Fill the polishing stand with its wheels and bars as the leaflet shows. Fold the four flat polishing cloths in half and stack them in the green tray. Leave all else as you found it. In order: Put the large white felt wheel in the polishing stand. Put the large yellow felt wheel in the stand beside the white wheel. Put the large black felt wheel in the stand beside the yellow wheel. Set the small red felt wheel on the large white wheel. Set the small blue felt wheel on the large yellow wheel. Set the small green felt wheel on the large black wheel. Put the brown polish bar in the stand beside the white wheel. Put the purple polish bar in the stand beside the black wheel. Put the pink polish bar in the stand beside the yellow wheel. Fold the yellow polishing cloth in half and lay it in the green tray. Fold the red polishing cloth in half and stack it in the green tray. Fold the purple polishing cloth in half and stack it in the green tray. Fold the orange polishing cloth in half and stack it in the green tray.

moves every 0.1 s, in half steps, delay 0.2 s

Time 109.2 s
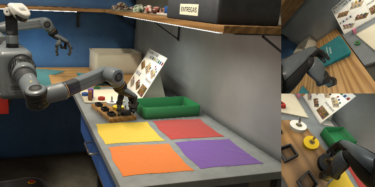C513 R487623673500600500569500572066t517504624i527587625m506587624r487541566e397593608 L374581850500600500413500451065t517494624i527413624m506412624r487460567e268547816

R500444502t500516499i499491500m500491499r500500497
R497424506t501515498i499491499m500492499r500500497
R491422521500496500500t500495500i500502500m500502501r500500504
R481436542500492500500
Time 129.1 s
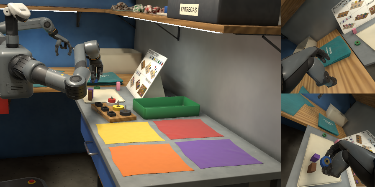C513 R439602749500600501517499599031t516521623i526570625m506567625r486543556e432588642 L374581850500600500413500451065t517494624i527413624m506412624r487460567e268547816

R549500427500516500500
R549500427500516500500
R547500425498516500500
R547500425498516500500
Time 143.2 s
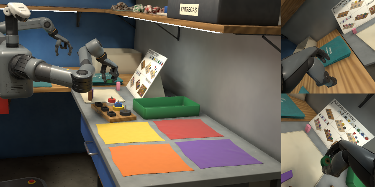C513 R460602750501600500581499558032t517522624i526571625m506569625r487542557e437583651 L374581850500600500413500451065t517494624i527413624m506412624r487460567e268547816

R528500415500494500500
R528500417500494500500
R528498417500494500500
R528498415498494500500e441452437
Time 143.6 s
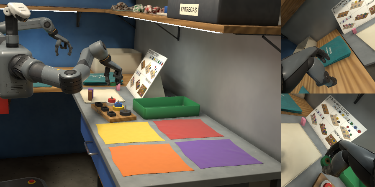C513 R466602732501600501579499562032t517522624i526571625m506569625r487542557e428580633 L374581850500600500413500451065t517494624i527413624m506412624r487460567e268547816

R528500415498496500500e436438442
R528500415500496502500e433430452
R528498415500494502500
R526500416500494500500
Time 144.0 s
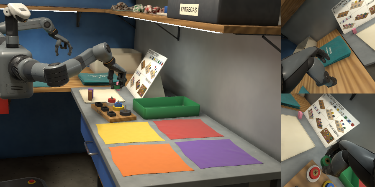C513 R473602713501600500576500565032t517522624i526571625m506569625r487542557e415570619 L374581850500600500413500451065t517494624i527413624m506412624r487460567e268547816

R526500418500494500500e426364509
R526498418500494500500e441390521
R528496417500496498500
R528498415500494498500
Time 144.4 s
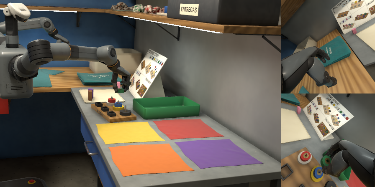C513 R478602697500600500573500568032t517522624i526571625m506569625r487542557e399547615 L374581849500600500413500451065t517494624i527413624m506412624r487460567e268547816

R528506419500494500500
R522516430
R516526450498496502500
R509528475
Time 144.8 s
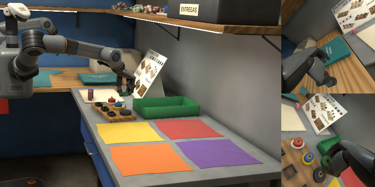C513 R485603678501600501570499571032t517522624i526571625m506569625r487542557e393538616 L374581850500600500413500451065t517494624i527413624m506412624r487460567e268547816

R503524492
hold
hold
hold
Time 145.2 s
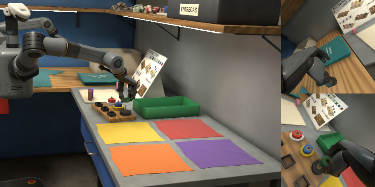C513 R487608672500600500569500572032t517522624i526571625m506569625r487542557e393540616 L374581850500600500413500451065t517494624i527413624m506412624r487460567e268547816

hold
hold
R498504500
R498510498
R498512498
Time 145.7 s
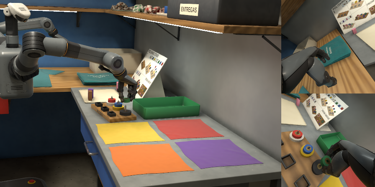C513 R487608673500600500569500572032t517522624i526571625m506569625r487542557e393540616 L374581850500600500413500451065t517494624i527413624m506412624r487460567e268547816

R498512498
R498512500
R500510500
R500512500
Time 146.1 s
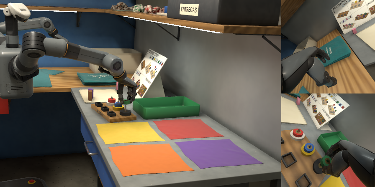C513 R486610672500600500569500572032t517522624i526571625m506569625r487542557e394540616 L374581850500600500413500451065t517494624i527413624m506412624r487460567e268547816

R500512498
R498512498
R500510500
R500510500
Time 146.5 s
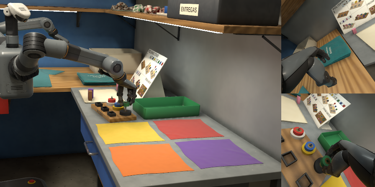C513 R486613672500600500569500572032t517522624i526571625m506569625r487542557e394541616 L374581850500600500413500451065t517494624i527413624m506412624r487460567e268547816

R500512500
R500512500
R500510500
R500510500
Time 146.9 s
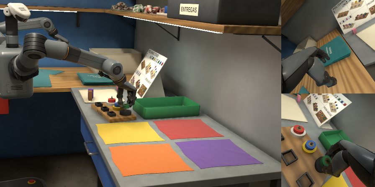C513 R486616672500600500569500572032t516522624i526571625m506569625r487542557e395541615 L374581850500600500413500451065t517494624i527413624m506412624r487460567e268547816

R500512500
R500512500
R500510500
hold
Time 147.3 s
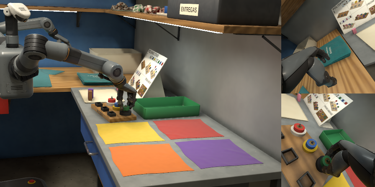C513 R486618672500600500569500572032t516522624i526571625m506569625r487542557e395542615 L374581850500600500413500451065t517494624i527413624m506412624r487460567e268547816

hold
hold
Rt501509499i500495499m500496499r500501500
Rt500501500i500499500m500499500r500501500
Rt500499500i500501500m500501500r500499500
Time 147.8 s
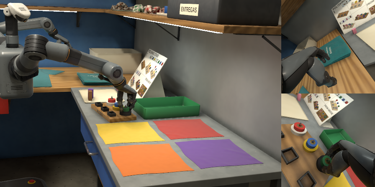C513 R486619672500600500569500572032t516522624i526571625m506569625r487542557e396543615 L374581850500600500413500451065t517494624i527413624m506412624r487460567e268547816

Rt500499500i500502500m500502500r500499500
Rt500498500i500503500m500502500
Rt500498500i500503500m500503500
Rt500493500i501507500m500509500r500499503
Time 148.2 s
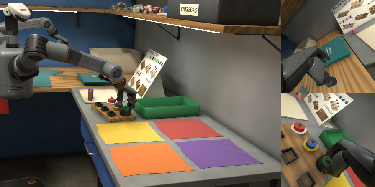C513 R486619672500600500569500572036t516520624i526573625m506571625r487541557e396543615 L374581850500600500413500451065t517494624i527413624m506412624r487460567e268547816

Rr500499505
Rt501496500r500499505
Ri500501500r500499506
Rr500500505
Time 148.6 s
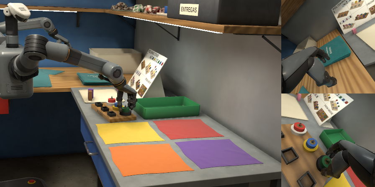C513 R486619672500600500569500572049t516514624i527580625m506579625r487540560e396543615 L374581850500600500413500451065t517494624i527413624m506412624r487460567e268547816

hold
hold
Rr500500501
hold
hold
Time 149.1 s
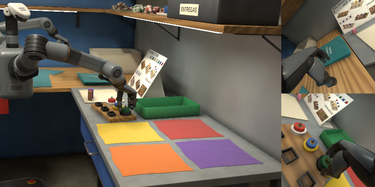C513 R486619672500600500569500572050t517513624i527580625m506580625r487540566e396543615 L374581850500600500413500451065t517494624i527413624m506412624r487460567e268547816

R500482500t500502500i500499500m500498500
R498460502t500507499i500497499m500496499r500500499
R495436505t500502500i500499500m500498500r500500501
R490426513500502500500t500508499i500495500m500496499r500500499
R478434534500508500500t500498500i500500501m500501500r500500501
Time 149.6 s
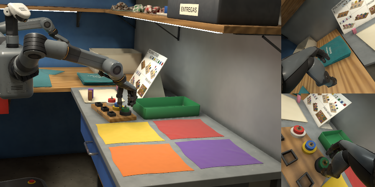C513 R486613672500600500569500572044t517517624i526578624m506578625r487540566e394541615 L374581850500600500413500451065t517494624i527413624m506412624r487460567e268547816

R464454552500512500500
R454476565500514500500i500502500e475456523
R451492571502514500500e478454530
R451500573502514500500e487466525
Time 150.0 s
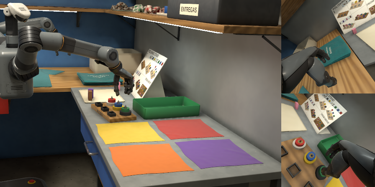C513 R482601679500600500573500568043t517518623i526577625m506577624r487540567e389535617 L374581850500600500413500451065t517494624i527413624m506412624r487460567e268547816

R451502573500514500500e497490510
R451500571500516500500e504500502
R453500571502516500500e514508500
R451500573502516500500e527514497
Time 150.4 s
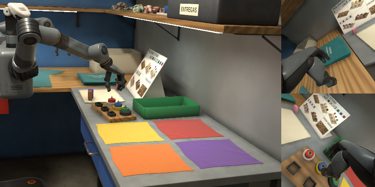C513 R469601696501600499581500559046t517516623i526578625m506578625r487540567e386528622 L374581850500600500413500451065t517494624i527413624m506412624r487460567e268547816

R451500573502516500500e531508508
R453498571502516500500e527488525
R453500571502516502500e526480537
R451498573502514500500e527480544
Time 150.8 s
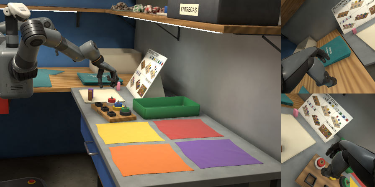C513 R458601712501600500587499549046t517516623i526578625m506578625r487540567e391529623 L374581850500600500413500451065t517494624i527413624m506412624r487460567e268547816

R451498573502514500500e526478551
R451498573502514500500e527476558
R451500575502516500500e529480564
R451502575502516500500e530484568
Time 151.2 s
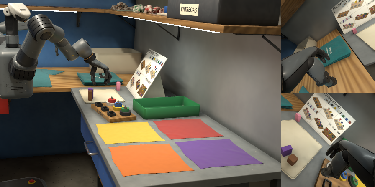C513 R448601727501600499592500539046t517516623i526578625m506578625r487540567e396524633 L374581850500600500413500451065t517494624i527413624m506412624r487460567e268547816

R453506571502514502500e537494565
R463516554502510502500e551516546
R476528535500506500500e565544528
R485532524502504500500e569564514
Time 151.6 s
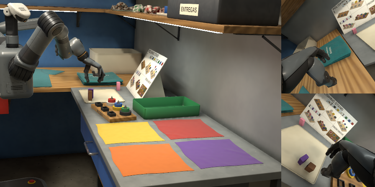C513 R437602742500600500596500528046t517516623i526578625m506578625r487540567e403521648 L374581850500600500413500451065t517494624i527413624m506412624r487460567e268547816

R492532513e554560506
R498528504502502500500e534542500
Re516522500
R498504500
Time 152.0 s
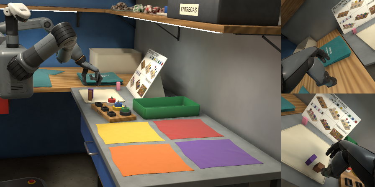C513 R434608747500600500597500526046t517516623i526578625m506578625r487540567e416531652 L374581850500600500413500451065t517494624i527413624m506412624r487460567e268547816

hold
hold
R500508500e506510501
R500518498e514522500
R500528496e520534498
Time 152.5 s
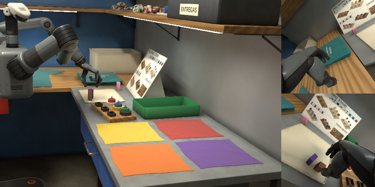C513 R434610747500600501597499525046t517516623i526578625m506578625r487540567e418534652 L374581850500600500413500451065t517494624i527413624m506412624r487460567e268547816

R499530494e516530498
R497520496e508518501
Re502506500
hold
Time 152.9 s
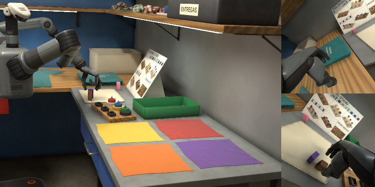C513 R434614746500600501597500525046t517516623i526578625m506578625r487540567e422540652 L374581850500600500413500451065t517494624i527413624m506412624r487460567e268547816

hold
hold
Rt500505500i499495500m500495500
hold
Rt500505500i499494500m500495500
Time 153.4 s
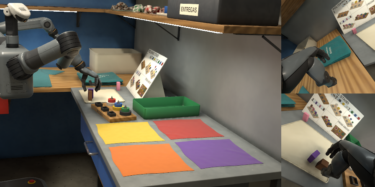C513 R434616746500600501597499525046t517516623i526578625m506578625r487540567e422541652 L374581850500600500413500451065t517494624i527413624m506412624r487460567e268547816

Rt500504500i499494500m500495500
Rt500504500i499494500m500495500
Ri499494500m500495500
Rt500504500i499494500m500495500
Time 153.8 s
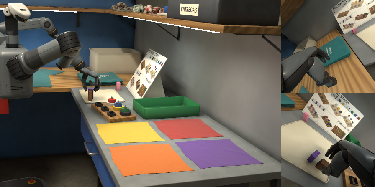C513 R434616746500600501597499525033t517521623i526570625m506571625r487540567e422541652 L374581850500600500413500451065t517494624i527413624m506412624r487460567e268547816

Rt500504500i499494500m500495500
Rt500504500i499493500m500495500
Rt500504500i499493500m500495500
Rt500504500i499493499m500495500
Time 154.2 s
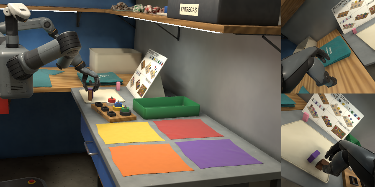C513 R434615746500600501597499525022t517526624i525563625m506565625r487540567e422541652 L374581850500600500413500451065t517494624i527413624m506412624r487460567e268547816

Rt500504500i499493499m500495500
Rt500505500i500498500m500495500
Rt500499500m500495500
Rm500495500
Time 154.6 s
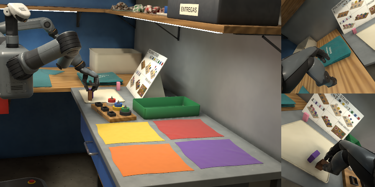C513 R434615746500600501597499525013t517529624i524557625m506560625r487540567e422541652 L374581850500600500413500451065t517494624i527413624m506412624r487460567e268547816

Rt500505499i500496499m500498499r500500499
Rt500509498i500495498m500498498r500500498
R500502500r500500497
Rt501507498i500496499m500498499r500500497
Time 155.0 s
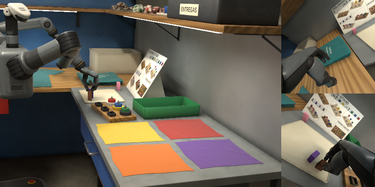C513 R434615746500600501597499525009t517530624i524555625m506556625r487540567e422540652 L374581850500600500413500451065t517494624i527413624m506412624r487460567e268547816

Rt501506498r500500497
Rt501507498i500497499m500497499r500500497
Rt501508498i500496498m500496498
R500502500498500502500t501509498r500501498
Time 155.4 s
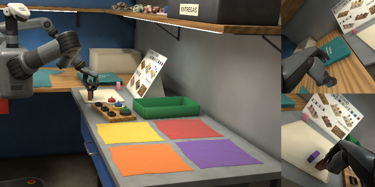C513 R434615746500600501597499525003t517534623i524552624m506556624r487540563e422540652 L374581850500600500413500451065t517494624i527413624m506412624r487460567e268547816

hold
Rt501511497i500495499m500495498r500501498
Rt502512496i500495498r500501498
Rt501509497i500497499m500497498r500500499
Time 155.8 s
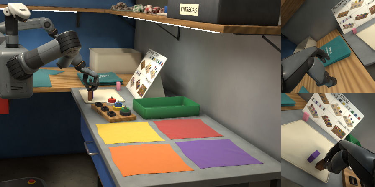C513 R434615746500600500597500525003t516535623i524552624m506556624r487541561e422540652 L374581850500600500413500451065t517494624i527413624m506412624r487460567e268547816

Rt501498499i501509501m500506500r500499502
Rt501486500i502520501m500516500r500499506
Rt500481501i502524501m500514500r500499507
Rt500482501i502519500m500515500
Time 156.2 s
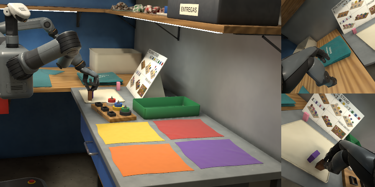C513 R434615746500600500597500525005t517535622i524554624m506559624r487541560e422540652 L374581850500600500413500451065t517494624i527413624m506412624r487460567e268547816

Rt500487501
Rt500492500
Rt500499500
Rt500503500
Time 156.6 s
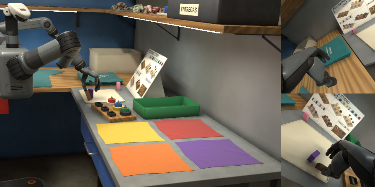C513 R434615746500600500597500525043t517516623i526576625m506575624r487540566e422540652 L374581850500600500413500451065t517494624i527413624m506412624r487460567e268547816

hold
hold
hold
Rt500501500
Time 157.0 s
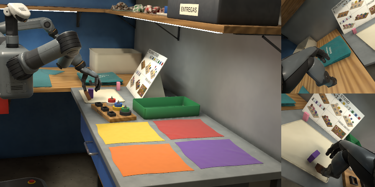C513 R434615746500600500597500525045t517516624i526577625m506577624r487540567e422540652 L374581850500600500413500451065t517494624i527413624m506412624r487460567e268547816

L500502500
Rt500501500 L500506500
Re497512496 L500512500e500512500
Re495518493 L500520500e500522500
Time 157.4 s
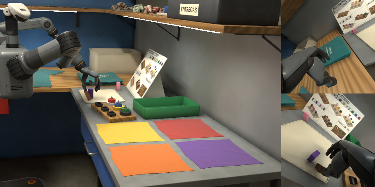C513 R434615746500600500597500525044t517516624i526577625m506577624r487540567e422540652 L374581850500600500413500451065t517494624i527413624m506412624r487460567e268547816

R500498500e493522491 L500526500e500530500
Re493522491 L500530500e500532500
Re491526491 L500534500e500536500
R500498498e491528491 L500536500e500538500
